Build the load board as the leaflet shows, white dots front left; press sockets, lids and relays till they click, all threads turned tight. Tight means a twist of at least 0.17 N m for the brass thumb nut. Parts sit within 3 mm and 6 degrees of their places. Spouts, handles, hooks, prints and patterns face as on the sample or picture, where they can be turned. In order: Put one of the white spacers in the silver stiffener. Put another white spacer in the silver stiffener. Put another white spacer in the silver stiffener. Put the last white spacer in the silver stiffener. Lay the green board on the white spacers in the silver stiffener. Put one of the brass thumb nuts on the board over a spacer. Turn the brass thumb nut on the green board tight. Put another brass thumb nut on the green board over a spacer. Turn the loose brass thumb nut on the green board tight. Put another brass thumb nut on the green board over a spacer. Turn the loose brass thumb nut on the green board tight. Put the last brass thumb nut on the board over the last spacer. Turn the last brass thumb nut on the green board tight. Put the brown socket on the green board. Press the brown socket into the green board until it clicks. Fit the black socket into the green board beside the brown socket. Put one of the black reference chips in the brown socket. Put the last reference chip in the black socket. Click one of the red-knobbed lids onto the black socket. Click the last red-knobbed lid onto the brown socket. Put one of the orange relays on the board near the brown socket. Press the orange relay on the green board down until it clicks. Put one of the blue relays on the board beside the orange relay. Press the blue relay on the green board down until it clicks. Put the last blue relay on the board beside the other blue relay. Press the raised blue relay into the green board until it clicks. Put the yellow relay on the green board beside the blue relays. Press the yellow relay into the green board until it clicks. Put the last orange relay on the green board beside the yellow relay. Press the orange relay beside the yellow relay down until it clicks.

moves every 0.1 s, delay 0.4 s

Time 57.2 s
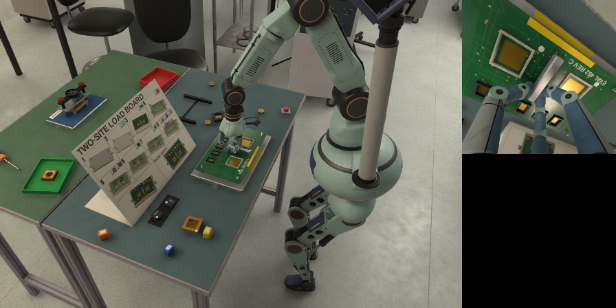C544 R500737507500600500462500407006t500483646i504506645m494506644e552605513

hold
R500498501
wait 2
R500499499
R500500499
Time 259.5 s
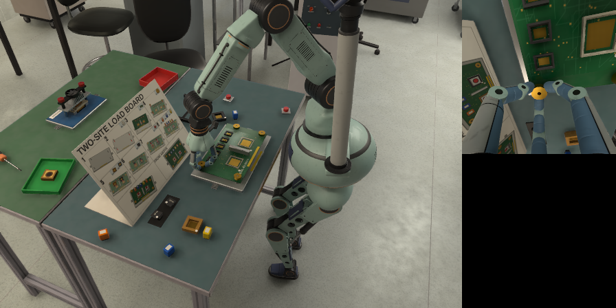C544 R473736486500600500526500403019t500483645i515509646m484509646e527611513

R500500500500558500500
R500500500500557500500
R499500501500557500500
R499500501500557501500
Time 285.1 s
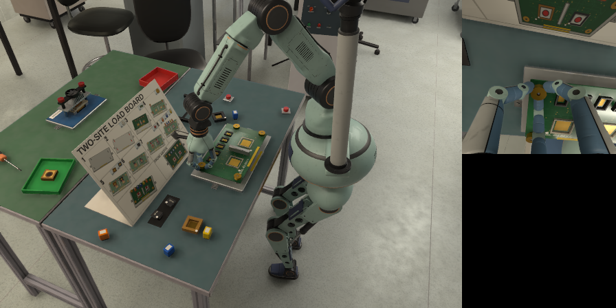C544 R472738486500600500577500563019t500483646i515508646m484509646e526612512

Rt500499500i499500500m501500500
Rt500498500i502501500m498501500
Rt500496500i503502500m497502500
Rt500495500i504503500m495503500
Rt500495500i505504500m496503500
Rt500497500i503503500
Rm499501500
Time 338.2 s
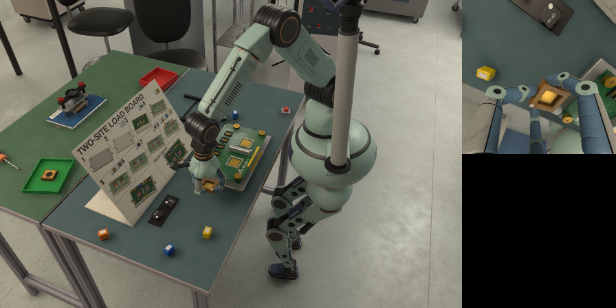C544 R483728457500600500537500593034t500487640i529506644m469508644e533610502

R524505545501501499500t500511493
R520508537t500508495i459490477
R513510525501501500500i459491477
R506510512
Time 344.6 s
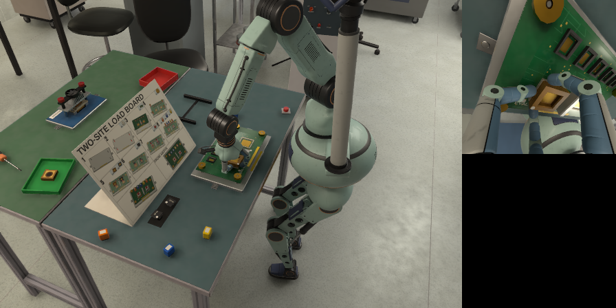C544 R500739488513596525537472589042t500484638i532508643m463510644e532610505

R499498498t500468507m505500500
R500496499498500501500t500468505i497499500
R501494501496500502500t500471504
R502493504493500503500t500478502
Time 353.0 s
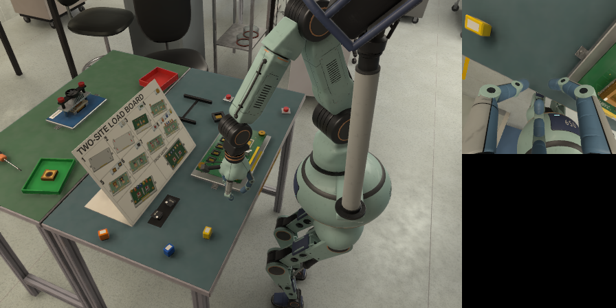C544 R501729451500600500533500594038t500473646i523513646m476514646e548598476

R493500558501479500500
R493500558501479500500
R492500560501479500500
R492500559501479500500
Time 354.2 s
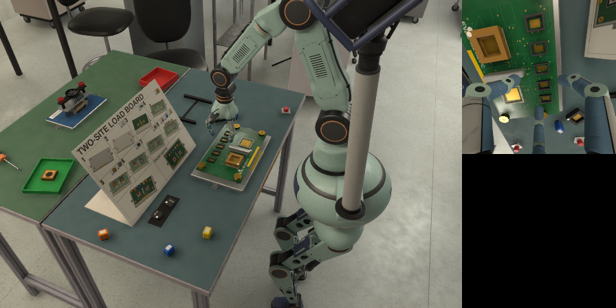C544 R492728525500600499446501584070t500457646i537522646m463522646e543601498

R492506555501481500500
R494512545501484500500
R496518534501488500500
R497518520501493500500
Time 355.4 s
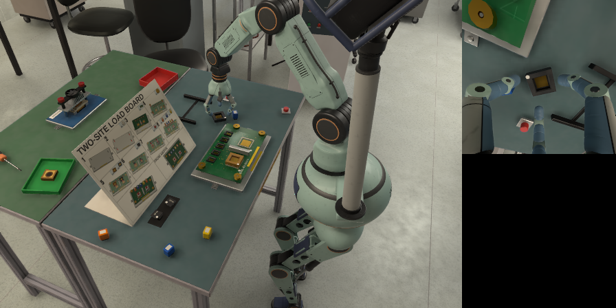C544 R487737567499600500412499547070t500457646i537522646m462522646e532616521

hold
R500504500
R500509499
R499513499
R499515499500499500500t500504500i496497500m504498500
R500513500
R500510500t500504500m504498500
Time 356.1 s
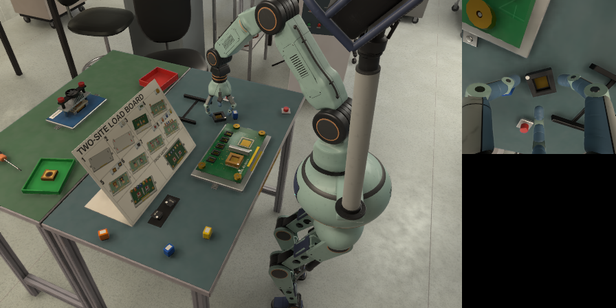C544 R487738566499600500412500547070t500457646i537522646m462522646e531616522

R500505500t500504500i496498500m504498500
Rt500504500i496498500m504498500
Rt500501500i496498500m504497500
Rt500506499i492495498m508495498
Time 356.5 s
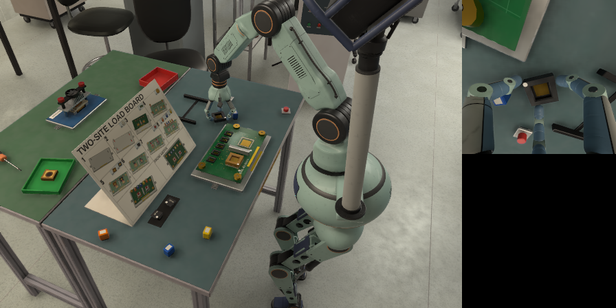C544 R487744566499600500411500546063t500461646i534519646m466520646e529619523

Rt500518495i477486491m523486491
Rt500530488i464479480m536479480
Rt500533486i462478478m538478478
Ri464480479
Ri480493490m534471477
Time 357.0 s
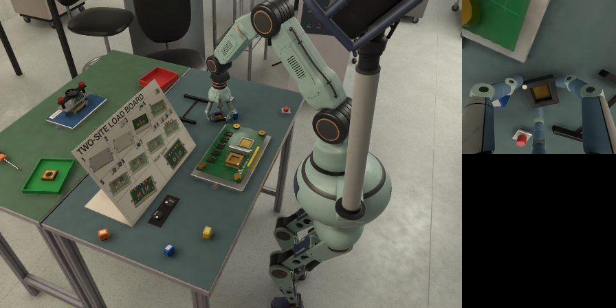C544 R487744566499600500411500546057t500463646i531518646m468518646e529619523

Ri486498495m531467477
Rt500528487i486499495m530466477
Ri485499494m529465476
Ri484499494m528464477
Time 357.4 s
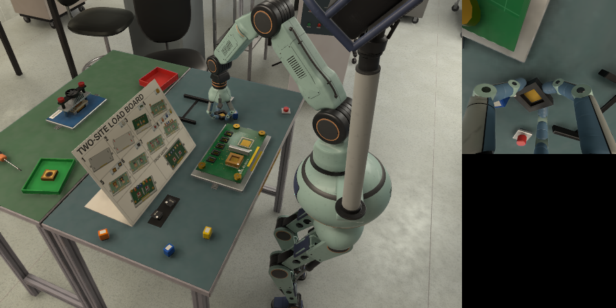C544 R487744566499600500411500546039t500468645i516505639m475524645e529619523

Ri485499494m527464478
R500499500i486500495m527463478
R500495500
R500488499500501499500i488501496m528463477
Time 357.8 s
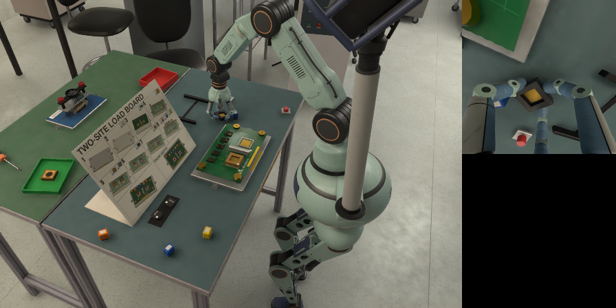C544 R487744566499600500411500546040t500468645i516506641m474523645e529619523

R502479497500502499500i490502497m529463476
R504472492500505499500
R509474482499512499500t500528487i493501498m529463475
R514479471499518498500
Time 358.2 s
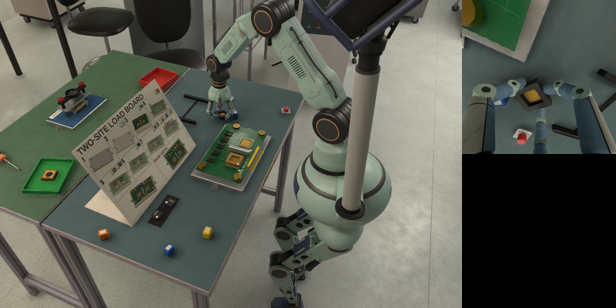C544 R487741566500600500412500547040t500468645i513508641m471521646e530618523

R518487462499525496500i496500499m529462475
R522494455499530495500
R524498452500531495500t499528487i498500499
R524499451500531494500
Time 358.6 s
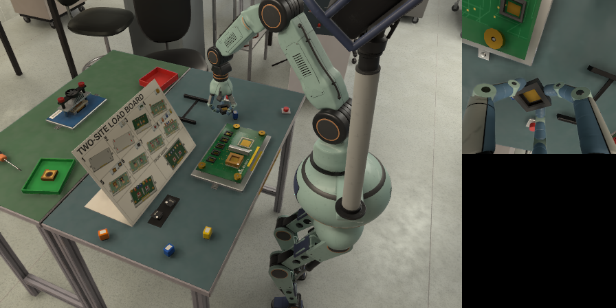C544 R491731558502600499421502561040t500468645i512510641m470520646e536610515

R522501454500530494500t499528487i499500500
R520503458501528495500
R517506466501522496500t499528487i500500501m531464475
R513509474500517497500
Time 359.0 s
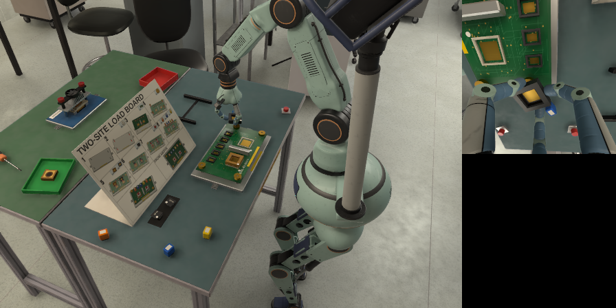C544 R501730538508600497457507590041t500467645i512511641m469519646e542603504

R507510484500511498500t499529487i501499501
R503509492500505498500
R501505497
R501502500499500500500
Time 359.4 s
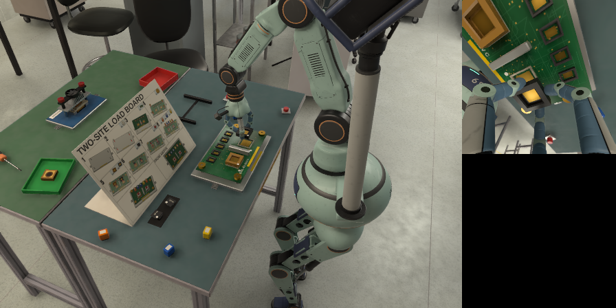C544 R509732522513599495490507599041t500467645i513511642m470519646e545600499

Rt499528488i481486483m533470477
R500500500
Rt499528487i495496496m531466476
Rt499529487i499498500m533465474
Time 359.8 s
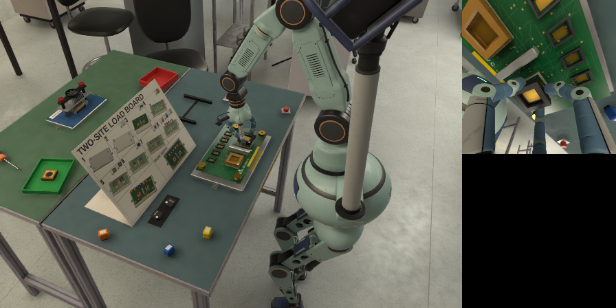C544 R510735520514599494495507600041t500467645i513510643m470519646e543601499

hold
Rt499528487i496497498m531466476
hold
hold
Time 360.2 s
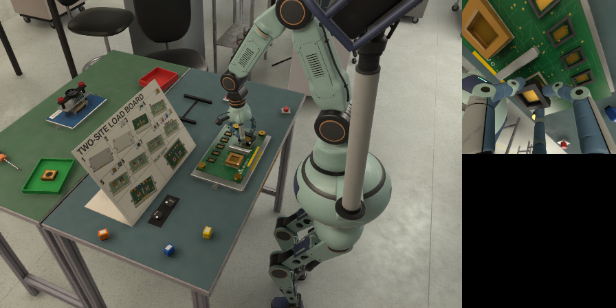C544 R510735520514599493495507600040t500467645i512509641m470519646e543601499

R499501500500499500500
R498503501499495498500
R497504501499493497500t499529487i495498497
R497505501499494498500
R499505500499496499500
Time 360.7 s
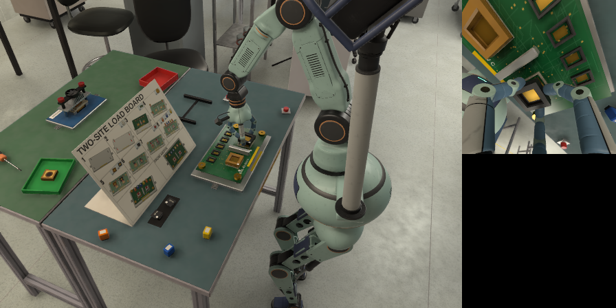C544 R510735520514599494494507600040t500467645i513509641m470519646e543601499

R500505500
R500505500
R500505500t499529487i495499498
R500505500
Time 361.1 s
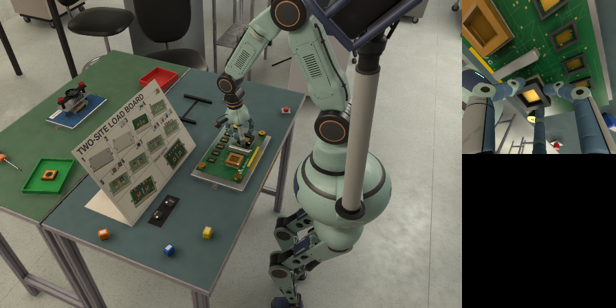C544 R509737520518598493486509599040t500467645i512509641m470519646e540603501

R500507501
R500508501
Rt500528488i484488488m536477479
hold
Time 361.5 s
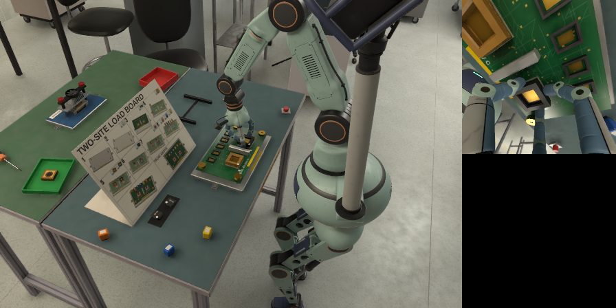C544 R509738520518598493486509599040t500467645i512509641m470519646e539604501

hold
R500503500t500515495i492495495m519486492
R500500500t500499500i501501501m498498501
Rt500497500i503502501m496499501
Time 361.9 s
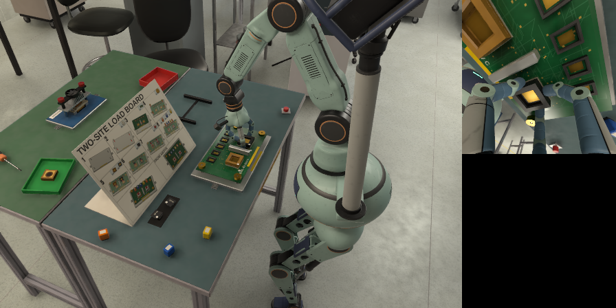C544 R509739520518598493486510599039t500466645i511508639m471520645e538604501

Rt500496500i504502501m495500500
R501500500t500497500i504502501
R501499500m497500500
R500496500
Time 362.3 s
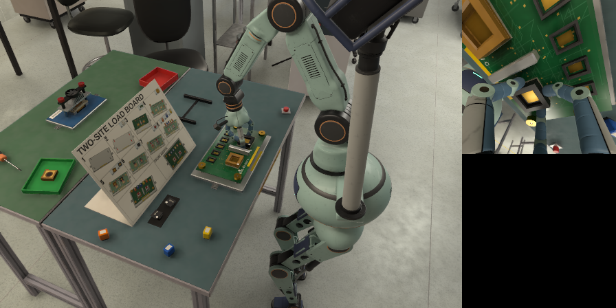C544 R509739520518598493486509599042t500464645i512509640m470522646e538604501

R500492500t500501501i513507504m500499501
R500486500501500501500t500500502i515508505
R500482500501500504500i515507504m500498500
R501484500503500508500i510504502
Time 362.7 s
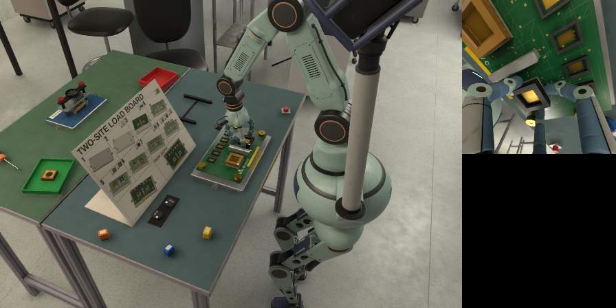C544 R509738520518598493486509599049t500461645i515511641m466521646e539604501

R502490500504500511500t500499500i506502501m499499500
R501495499503500510500
R501498500502500507500i502501501
R500500500502500504500
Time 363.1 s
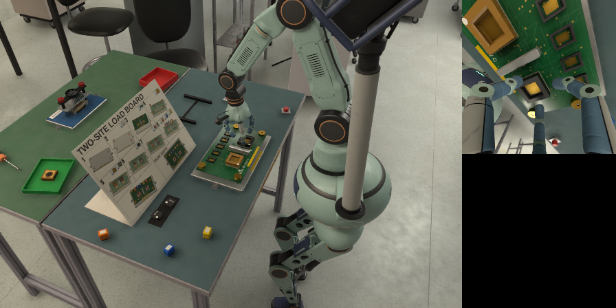C544 R509731520511599496485506599059t500461647i531518645m467520646e546599497

hold
R500500500
hold
hold
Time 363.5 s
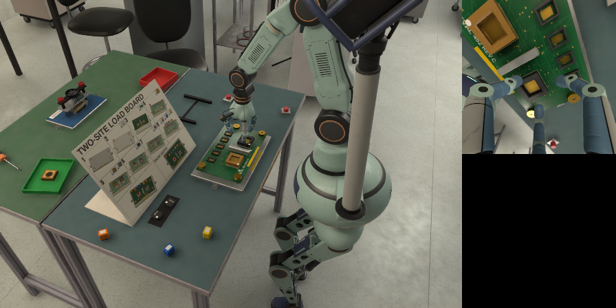C544 R509730520500600500485500599063t500461647i534520647m466520646e552597495

hold
hold
R500501499
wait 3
Rt500498501i502501501m498501501
Rt500487503i511506503m489506503
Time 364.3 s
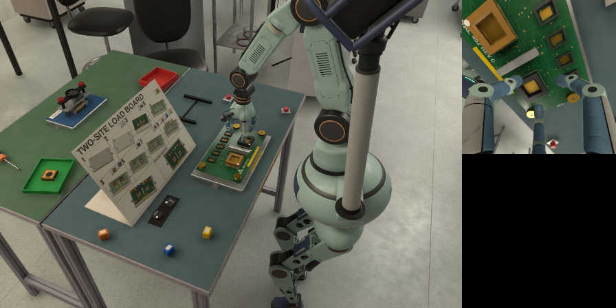C544 R509730520500600500485500599063t500461647i534520647m466520646e552597495

Rt500474503i523514503m476514503
Rt500467501i531518500m469518500
Rt500472498i527516497m473516497
Rt500482496i516509496
Rt500490497
hold
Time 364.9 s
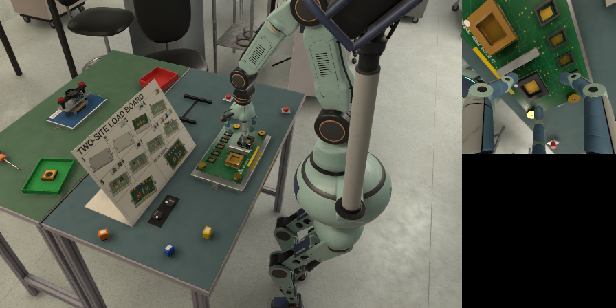C544 R509730520500600500485500599099t500442650i549529650m450528650e552597495

Rt500499500
hold
R498498498499499500500t500501500
R496495496499496500500
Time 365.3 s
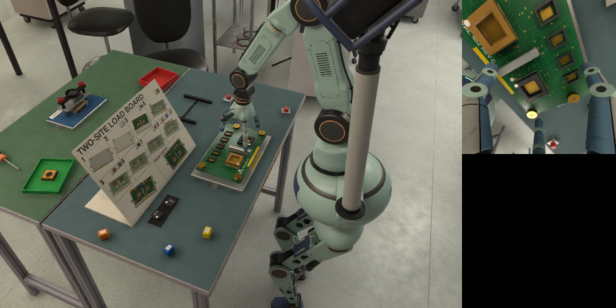C544 R509730520500600500485500599142t500418647i570541647m429541647e552597495

R492493490500490500500
R485494483500483500500
R477496474500475500500t500512500i489494500m510494500
R471498467500467500500
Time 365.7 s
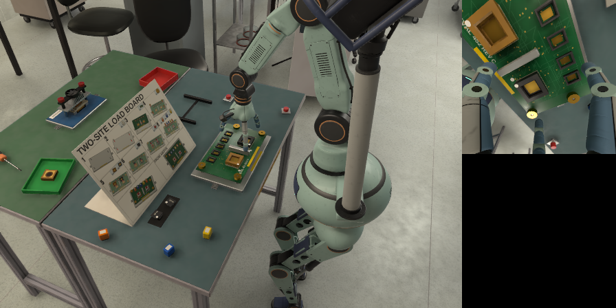C544 R508730519500600499483501599142t500418647i571541646m429541647e553597494

R466499461500461500500t500511500i490494500m510494500
R463500457499457500500t500507499i491495499m509495499
R461500454499455500500t500506500i490494500m509495500
R461500454499455501500t500505500i490494500m510495500
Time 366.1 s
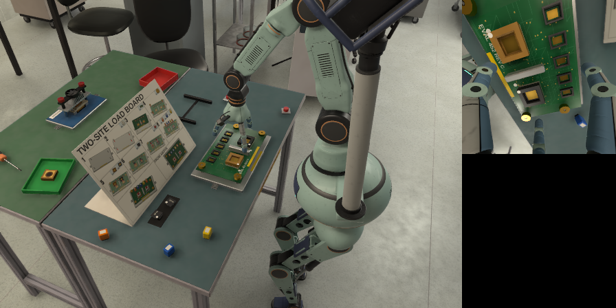C544 R500727510500600500454500589135t500425647i565538647m434538647e550597491

R461500455499455501500t500506500i489494500m510494500
R461500455499455500500t500507500i490494500m510494500
R461500455499455500500t500508500i490494500m510494500
R461500455499455500500t500508500i490494496m510494498
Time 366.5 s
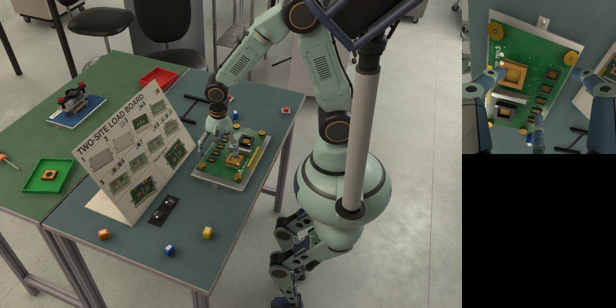C544 R484727491501600500409500541110t500435647i553531647m446531647e541601487

R463502457499457500500t500509500i490494492m510494494
R465506459499459501500t500509500i489494488m510494490
R470512465499465501500t500508500i490495490m511494488
R477519473499474501500t500512493i496498494m504498494
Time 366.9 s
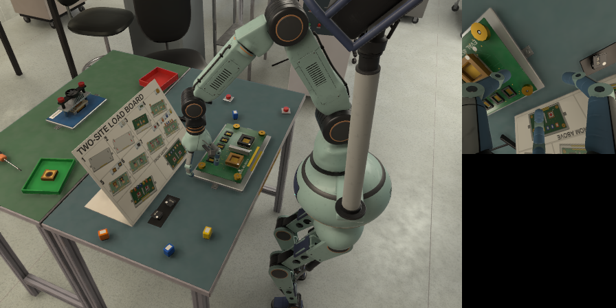C544 R467727471501600500404501473086t500443647i541524647m457525647e529608479

R486521484499484501500t500512490i497498497m504498495
R494518493500492501500t500512488m502499498
R498512498t500510494i497498498m503498497
R500506500t500510500i488493494m512493494
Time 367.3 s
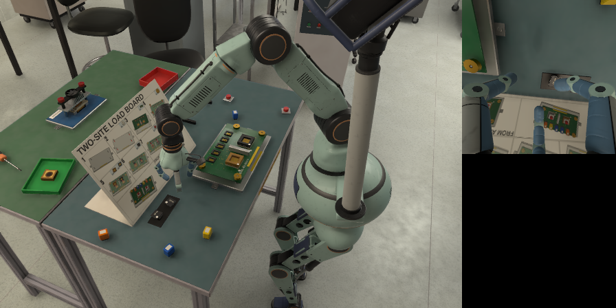C544 R452731454501600500434500425059t500454647i528516634m471517636e518618472

Rt500498502i500500501m501499500
Rt500499497i503501501m498501501
hold
Ri503502501
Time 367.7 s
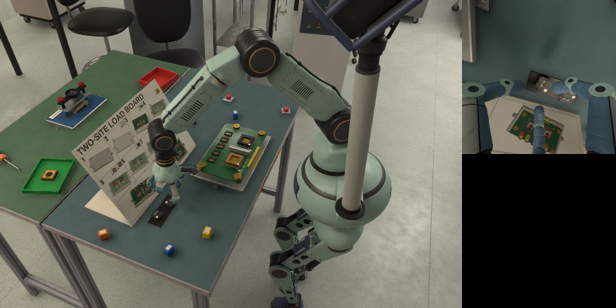C544 R449738451500600500443500418044t500469635i525515632m474515632e515621470

Rt500501499
hold
hold
hold
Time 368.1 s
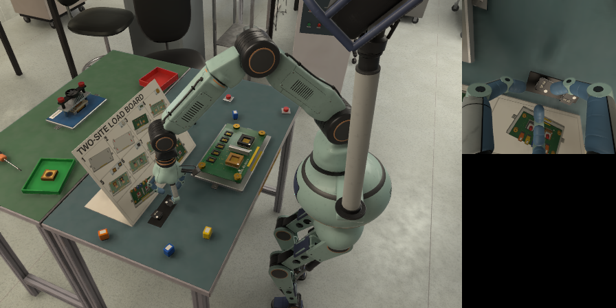C544 R450738451500600500442500418044t500469633i526514632m474515632e515621470

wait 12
R500504500
R500508499
R500513499
R500515499
R501514500
R500510500
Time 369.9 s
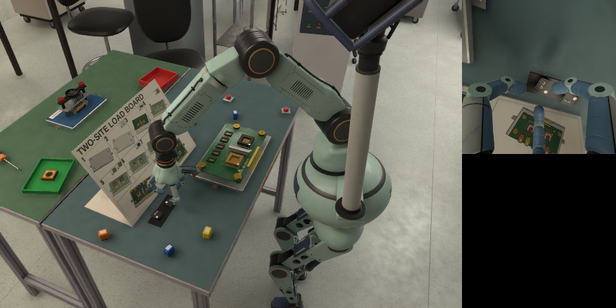C544 R450739451500600500442500418044t500470633i526515633m474515632e514622470

R500505500
hold
hold
Rt500506500i496497500m504498500
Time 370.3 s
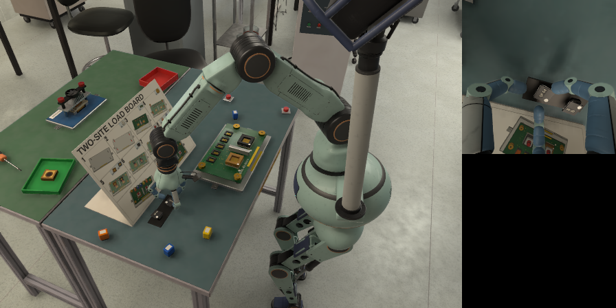C544 R450745451500600500442500418044t500470633i526515633m474515632e512625469

hold
Ri496497500m504498500
Rt500503500i495498500m504498500
Rt500503500i495498500m504498500
Ri495498500m504498500
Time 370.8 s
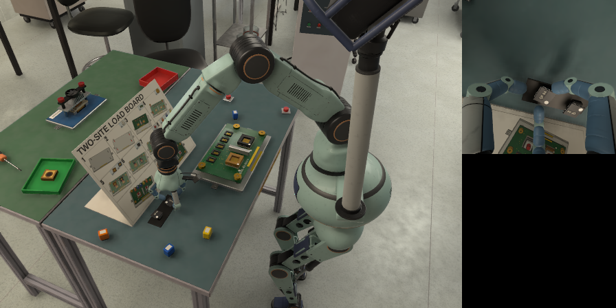C544 R450745451500600500442500418040t500473633i524514633m475514632e512625469

Rt500503500i500500499m499500500
Rt500503500i500500499m500501500
Rt500503500
Rt500504500
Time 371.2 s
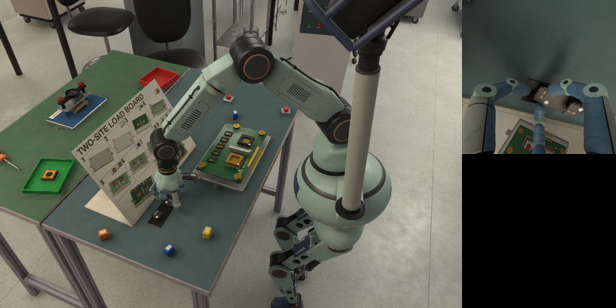C544 R450745451500600500442500418031t500478633i520511633m479512633e512625469

hold
Rt500504500
Rt500503500
Rt500503500
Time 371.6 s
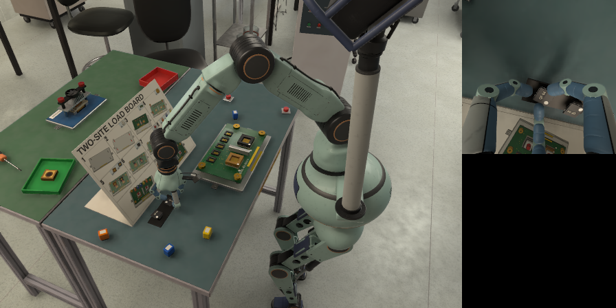C544 R450745451500600500442500418029t500481633i520511633m479513633e512625469

Rt500503500
Rt500503500
Rt500503500
Rt500504500
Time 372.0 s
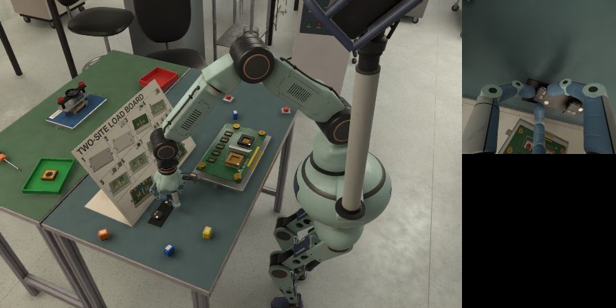C544 R450745451500600500442500418026t500485633i520511633m479513633e512625469

Rt500504500
Rt500504500
Rt500505500
Rt500500499i498499499m502498499
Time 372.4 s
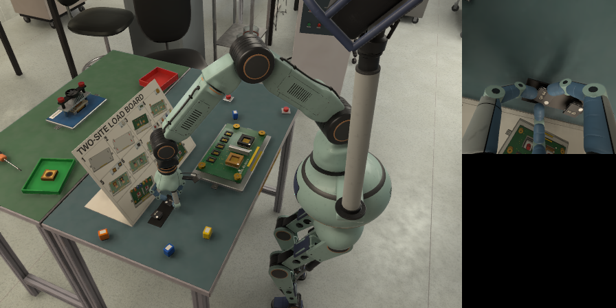C544 R450745451500600500442500418024t500489633i520511633m479513633e512625469

Rt500501498i496498498m504497498
hold
Rt500502499i495498498m505497498
hold
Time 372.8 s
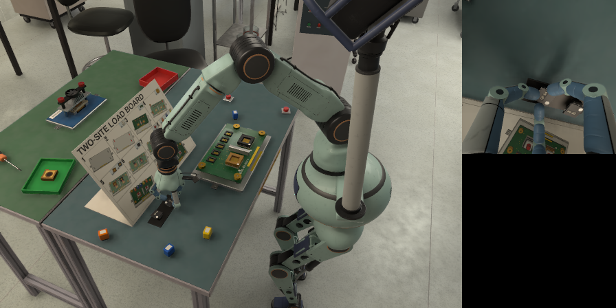C544 R450745451500600500442500418020t500494633i520511633m479513633e512625469

hold
R500494500m506499498
R501487501500499500500
R504478504500495500500
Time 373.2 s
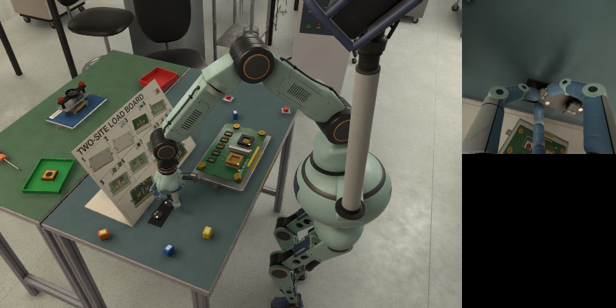C544 R450745451500600500442500418019t500494632i520510633m479511633e512625469

R509472509500489500500
R519473517500480499500
R528479524499472499500m505498497
R535488530499464500500
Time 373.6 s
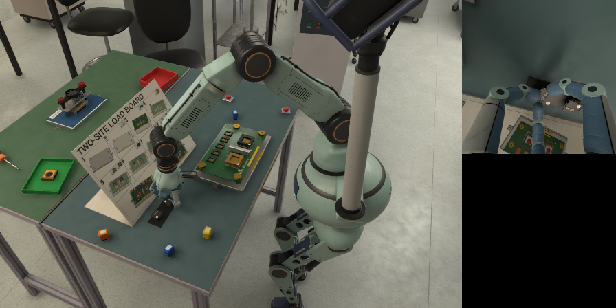C544 R450741451500600500444500417019t500494632i520510633m479511633e514621470

R538496533500459500500
R540499534500457499500
R540499535500457499500
R541500536500457500500
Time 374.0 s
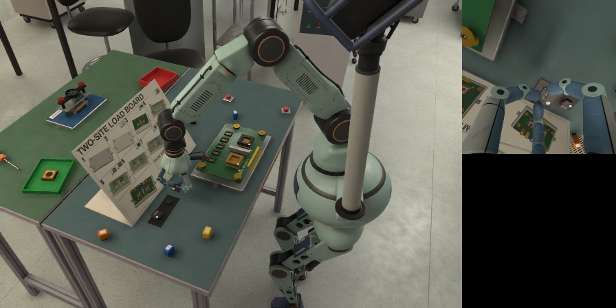C544 R460731460500600499475499403019t500494632i520510633m479511633e525611476

R541500535500457500500
R538501533500459499500
R534502529501463499500
R527503524501470500500
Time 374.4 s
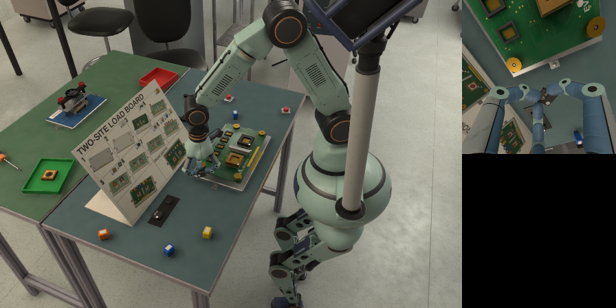C544 R477730475500600498539498408019t500494632i520510633m479510633e537603483

R521504519500477500500
R514506512500485499500
R508506506500491499500
R503504503
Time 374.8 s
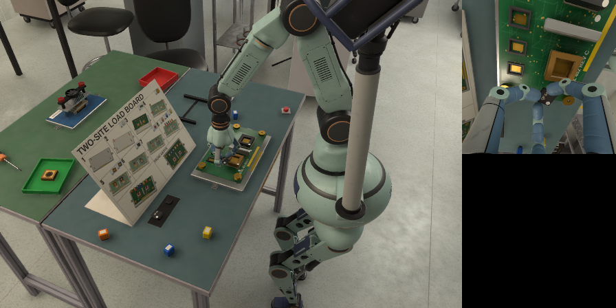C544 R494731489501600498583498444019t500494632i520510633m479510633e545599487

hold
R500500500
hold
hold
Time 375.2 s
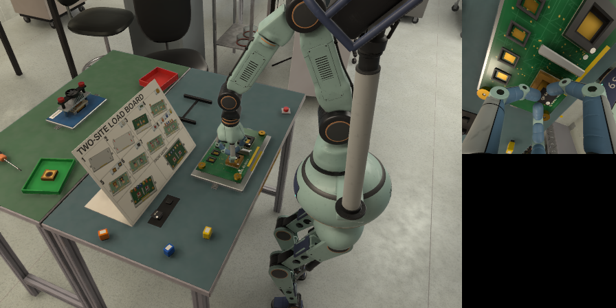C544 R499734493501600498593498463019t500494632i520510633m479510633e546599489

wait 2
R499501500
R499504500
R499505500500500499500
R498505500
R498505500
